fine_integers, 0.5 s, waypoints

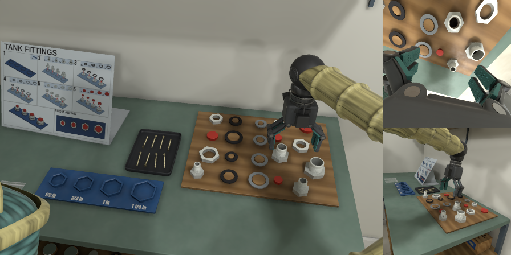R 718 -438 136, -14 -1 -99, 8 -100 -1, 112. Base. Camera -39 -262 869, 73 11 -67, 14 -99 -1
71797,-43766,13616,-31306,-1233,2262,11190,0,0,0

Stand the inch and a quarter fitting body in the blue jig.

73683,-47086,16133,-31445,221,-85,11194,12,0,1
